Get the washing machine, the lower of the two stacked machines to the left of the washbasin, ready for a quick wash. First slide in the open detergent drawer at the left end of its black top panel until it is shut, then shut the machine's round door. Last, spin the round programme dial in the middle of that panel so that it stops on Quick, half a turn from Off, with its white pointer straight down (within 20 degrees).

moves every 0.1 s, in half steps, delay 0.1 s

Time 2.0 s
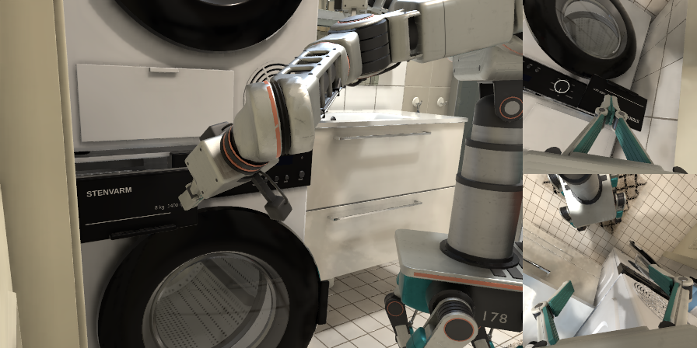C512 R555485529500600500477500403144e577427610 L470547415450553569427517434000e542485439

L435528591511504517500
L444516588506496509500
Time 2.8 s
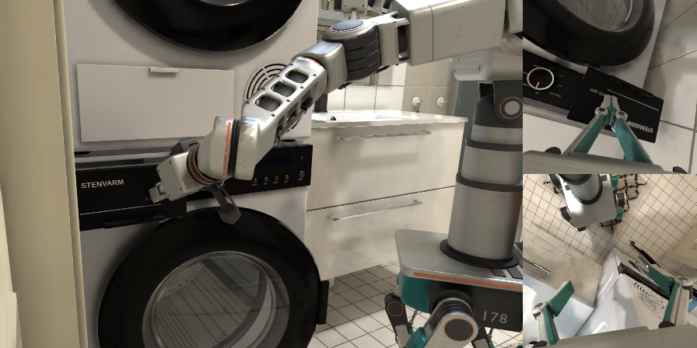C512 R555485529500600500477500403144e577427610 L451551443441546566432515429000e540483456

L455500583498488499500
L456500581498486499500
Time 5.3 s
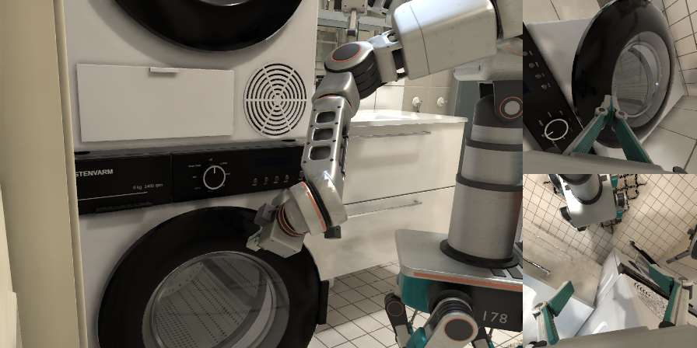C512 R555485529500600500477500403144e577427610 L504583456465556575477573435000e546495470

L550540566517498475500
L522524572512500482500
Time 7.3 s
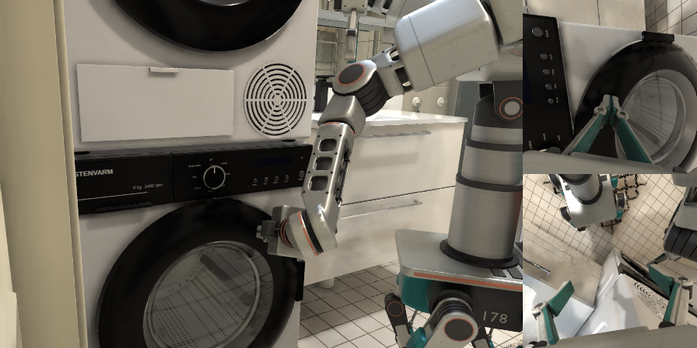C512 R555485529500600500477500403144e577427610 L502582479465532588493593463024e551501475

L441394437540478493540
L428392453542478492534
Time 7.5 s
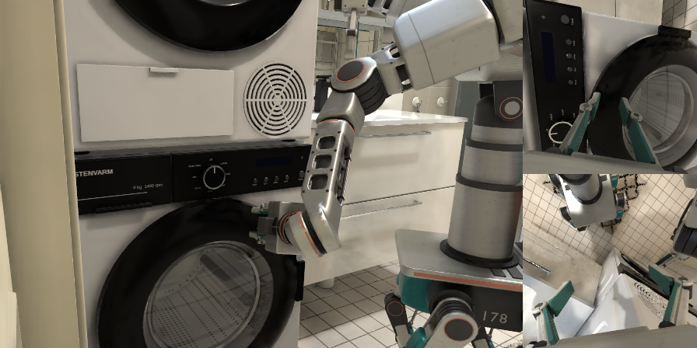C512 R555485529500600500477500403144e577427610 L499575475461525589496596471046e549500473

L421394467542480492500
L417404488539480492500
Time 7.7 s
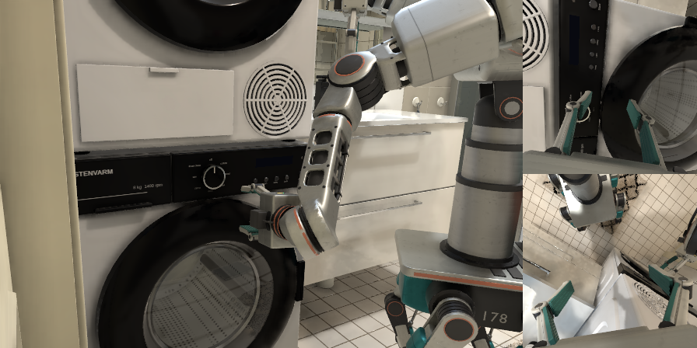C512 R555485529500600500477500403144e577427610 L491563470455513588501599486076e546496467

L420422509535482494500
L433448532525486495500
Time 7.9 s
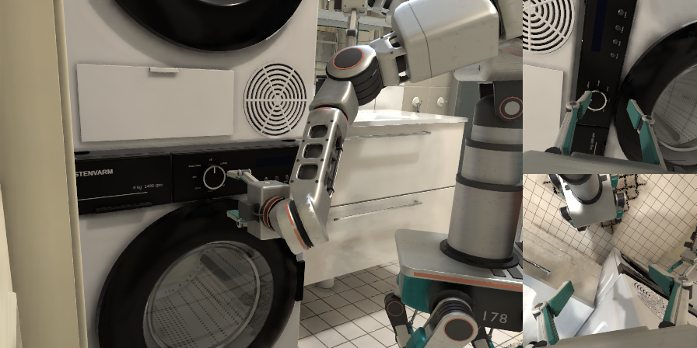C512 R555485529500600500477500403144e577427610 L483556470450504587503600497076e545494466

L448472542
L464490543e500492522
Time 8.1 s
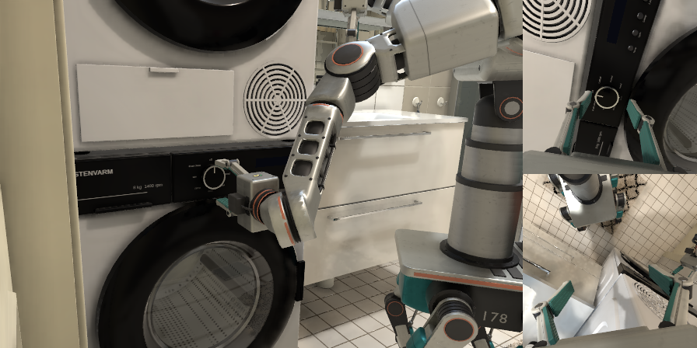C512 R555485529500600500477500403144e577427610 L478553473448500585504600503076e544492467

L475498538e506504523
L486500524e508506520
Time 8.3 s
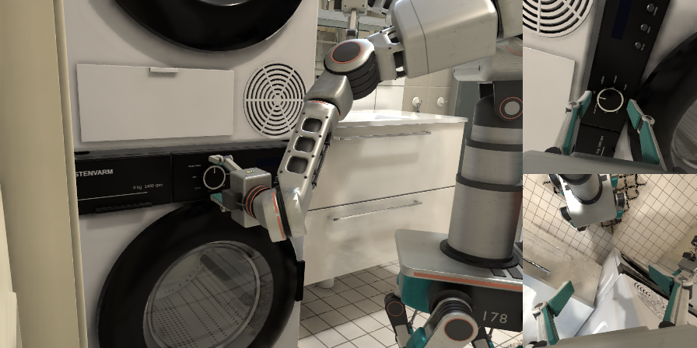C512 R555485529500600500477500403144e577427610 L476552477448500585504600503076e545492469

Le505504511
hold
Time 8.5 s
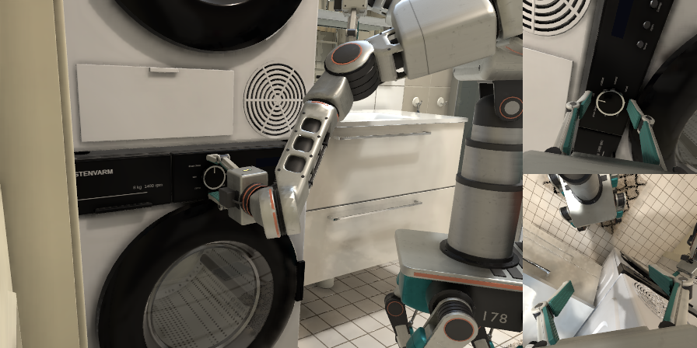C512 R555485529500600500477500403144e577427610 L475552478448500585504600503076e545492470

hold
L499500502
hold
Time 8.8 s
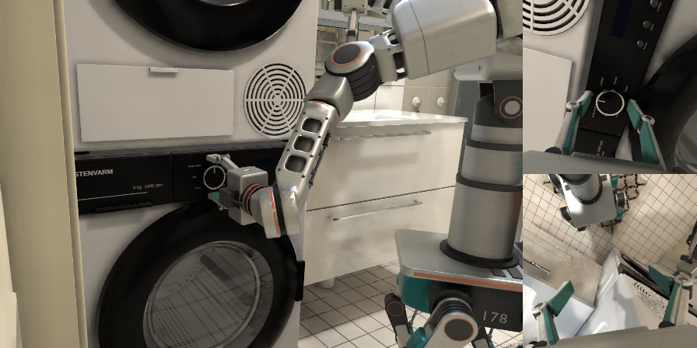C512 R555485529500600500477500403144e577427610 L475552478447500585505600503076e545493470

hold
L500500500500500500468
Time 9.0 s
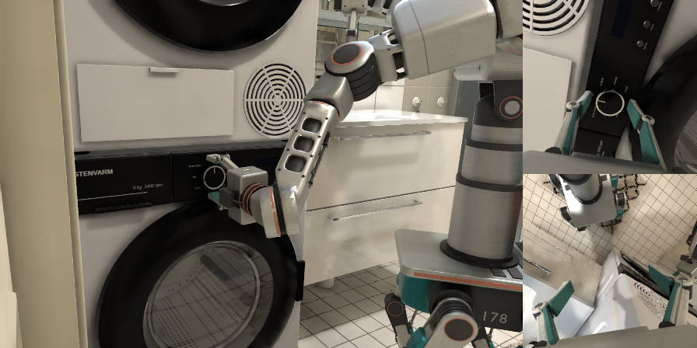C512 R555485529500600500477500403144e577427610 L475552478447500585504600503076e545492470

hold
hold
hold
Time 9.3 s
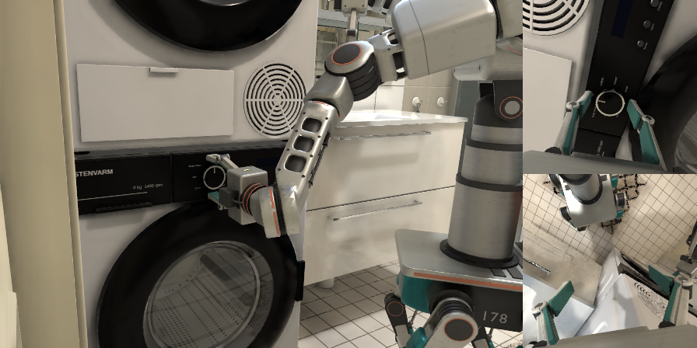C512 R555485529500600500477500403144e577427610 L475552478447500585504600503068e545492470

hold
hold
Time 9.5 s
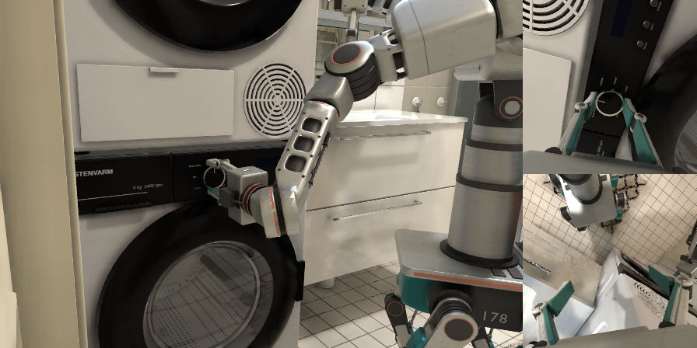C512 R555485529500600500477500403144e577427610 L475552478447500585504600503054e545492470

L500500500497500505500
L500500500481500533500
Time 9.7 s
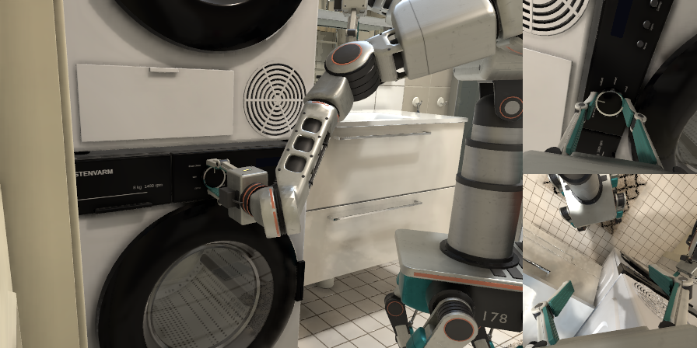C512 R555485529500600500477500403144e577427610 L475552478447500585504600502054e545493470

L500500500463500564500
L500500500444500592500
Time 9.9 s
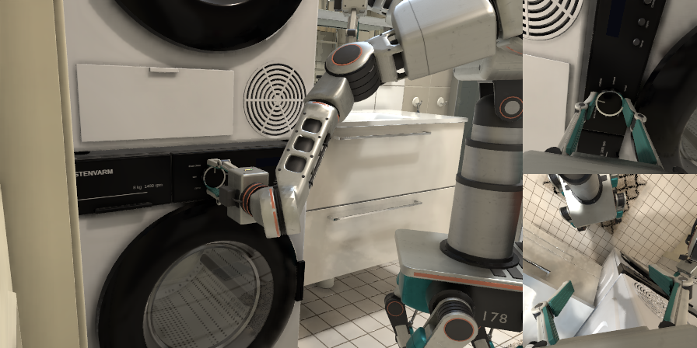C512 R555485529500600500477500403144e577427610 L475552478447500585488599493054e546494471

L500500500436500608500
L500500500431500615500
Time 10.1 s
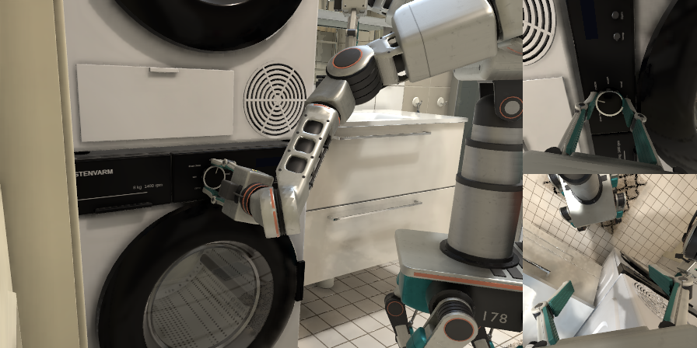C512 R555485529500600500477500403144e577427610 L475552478448500585459588475054e547496472

L500500500430500617500
L500500500430500617500
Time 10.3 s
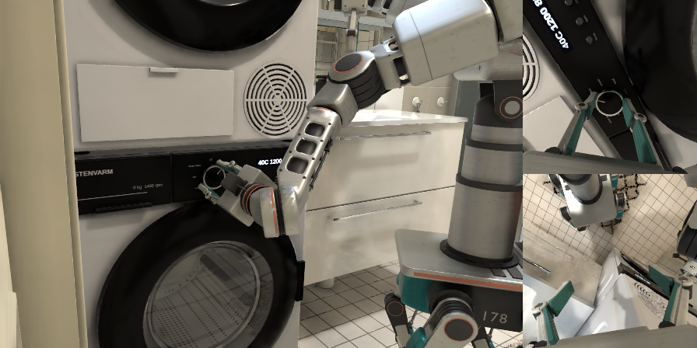C512 R555485529500600500477500403144e577427610 L475552478448500585432561459054e549498474

L500500500430500617500e516524513
L500500500430500617500e509512508
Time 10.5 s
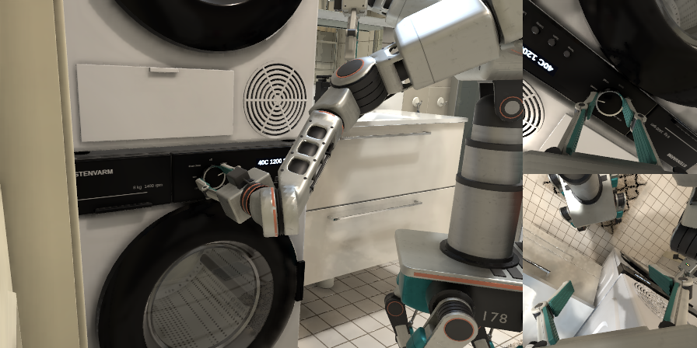C512 R555485529500600500477500403144e577427610 L475552478448500585417524449054e551501475

L500500500430500617500e502504504
L500500500430500617500e501500503
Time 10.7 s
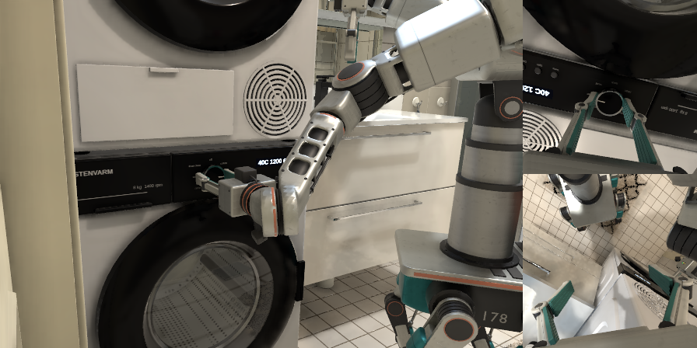C512 R555485529500600500477500403144e577427610 L475552478448500585415494448054e551501475

L500500500430500617500e501500503
L500500500430500617500e501500503
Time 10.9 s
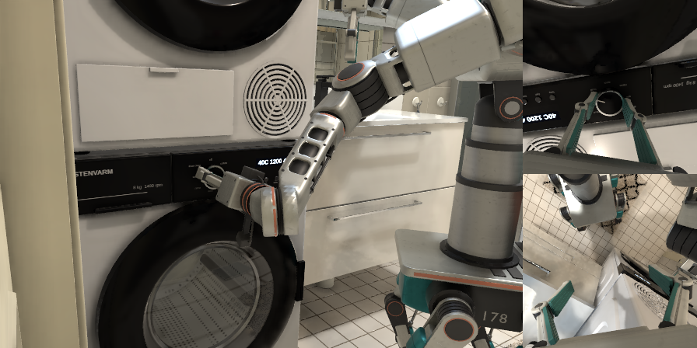C512 R555485529500600500477500403144e577427610 L475552478448500585428446456054e551501476

L500500500430500617500e502500501
L500500500434500610500e502500501
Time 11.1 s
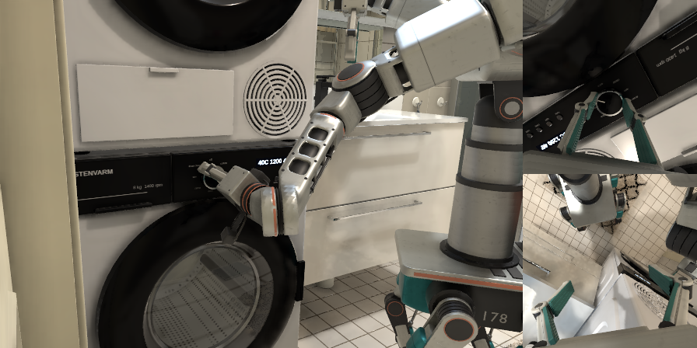C512 R555485529500600500477500403144e577427610 L475552478448500585453417471054e551502476

L500500500442500598500e498496499
L500500500460500567500
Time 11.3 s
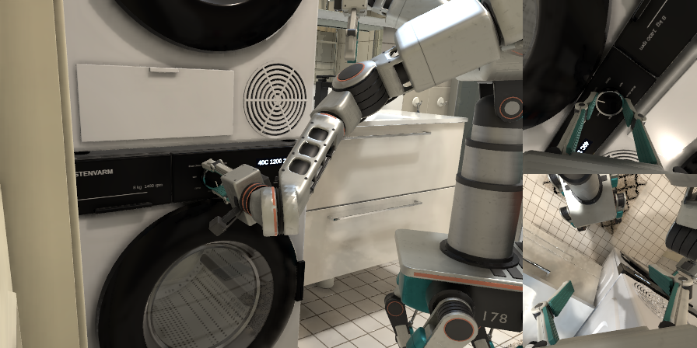C512 R555485529500600500477500403144e577427610 L475552478448500585481403489054e551502476

hold
hold
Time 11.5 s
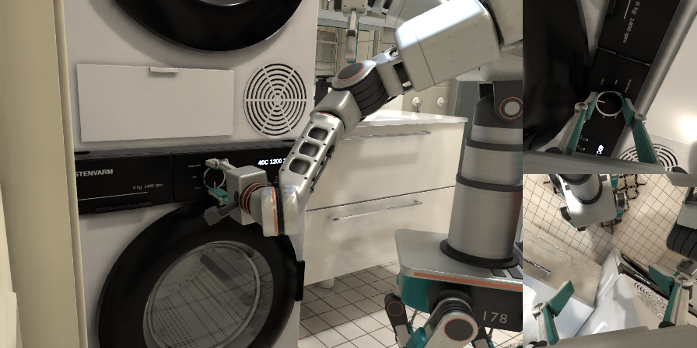C512 R555485529500600500477500403144e577427610 L475552478448500585495400497054e551501476

hold
hold
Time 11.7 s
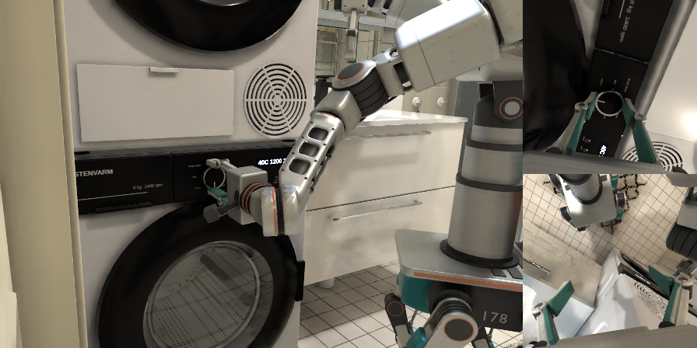C512 R555485529500600500477500403144e577427610 L475552478448500585495400498054e551501476

L500500500500500500522
hold
hold
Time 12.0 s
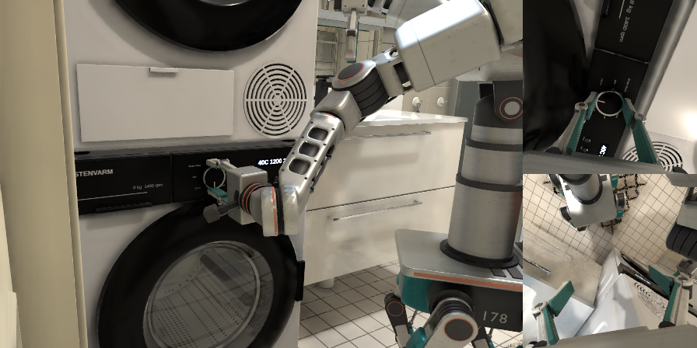C512 R555485529500600500477500403144e577427610 L475552478448500585495400498061e551501476

hold
L502500497
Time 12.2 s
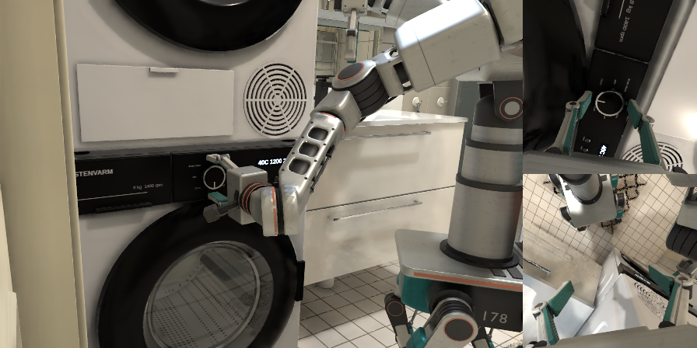C512 R555485529500600500477500403144e577427610 L475552478448500585495400498076e551501476

L513500477e500502493
L528500454498496499500e503508492
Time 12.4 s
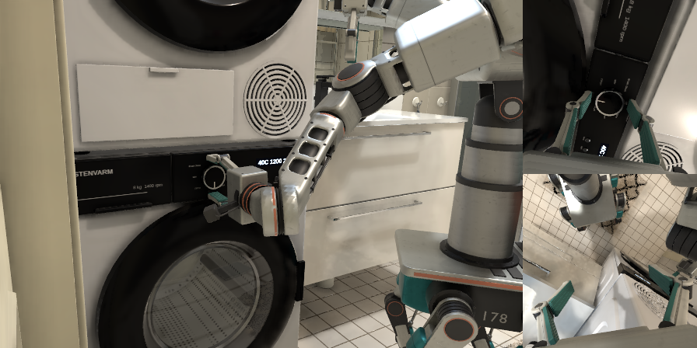C512 R555485529500600500477500403144e577427610 L475552478448500585495400498076e551501476

L540502428490488493500e499496504
L547502418481482485500e495478518
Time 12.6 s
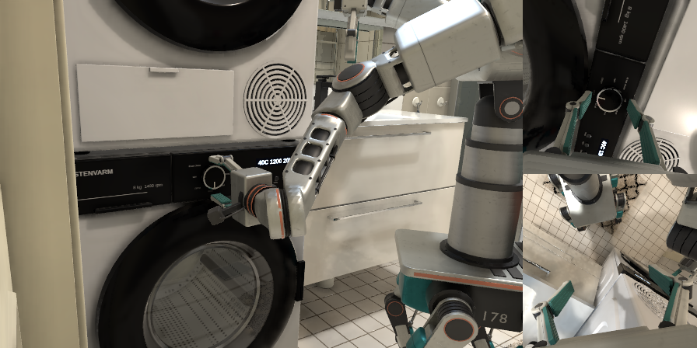C512 R555485529500600500477500403144e577427610 L479553472446503584494400499076e551502475

L548500412474476481500e489464524
L549502415473476480500e483456518
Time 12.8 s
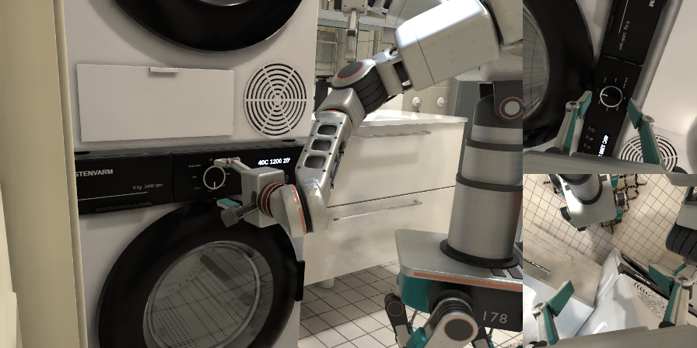C512 R555485529500600500477500403144e577427610 L483553464440512579488401506076e550499478

L543502428478480483500e485464512
L531502446483486486500
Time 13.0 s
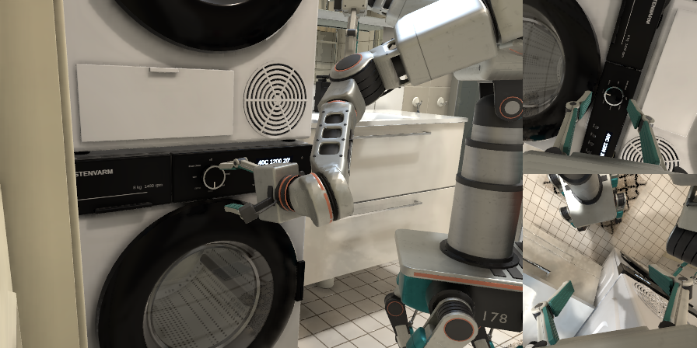C512 R555485529500600500477500403144e577427610 L487553457435521573482402513076e549495479

L517502471491492492500
hold
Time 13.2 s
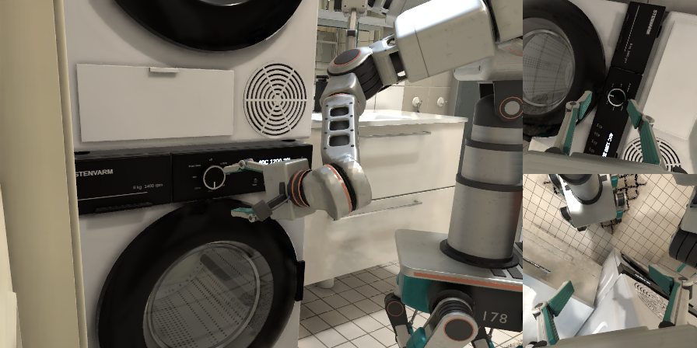C512 R555485529500600500477500403144e577427610 L489553454434525571479403515076e548494479

L502502497
hold
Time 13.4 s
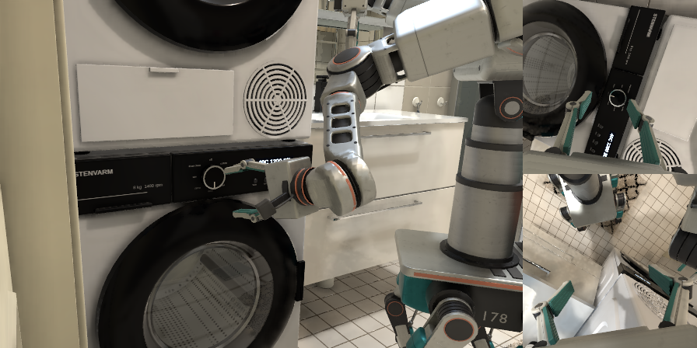C512 R555485529500600500477500403144e577427610 L490553454434526570478404516076e548494480

hold
hold
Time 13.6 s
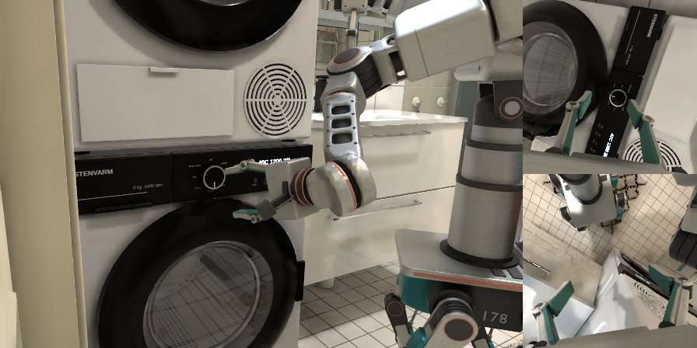C512 R555485529500600500477500403144e577427610 L490553454434526570478404516076e548494479

hold
hold
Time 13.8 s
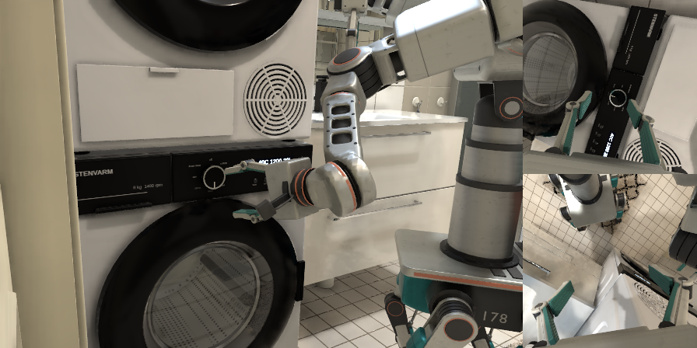C512 R555485529500600500477500403144e577427610 L490553454434526570478404516076e548494479

hold
hold
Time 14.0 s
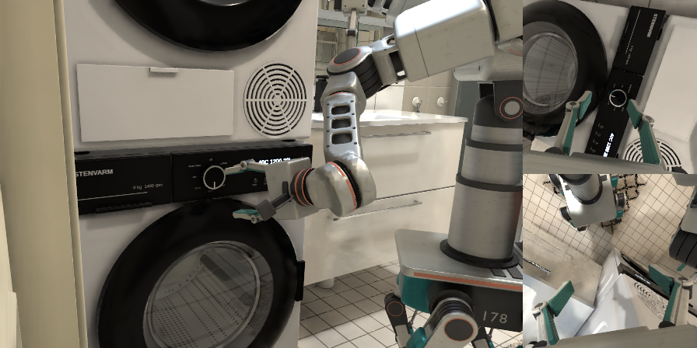C512 R555485529500600500477500403144e577427610 L490553454434526570478404516076e548494479

hold
hold
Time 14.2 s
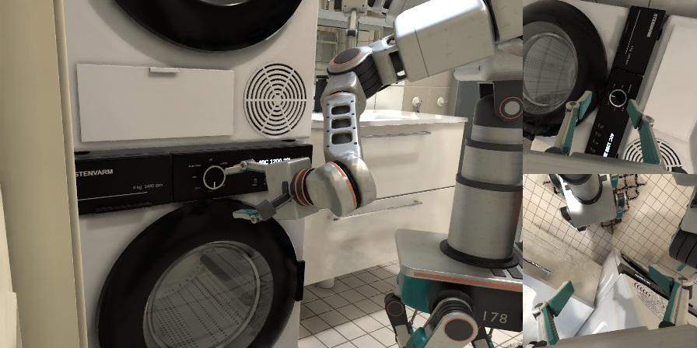C512 R555485529500600500477500403144e577427610 L490553454434526570478404516076e548494479

done
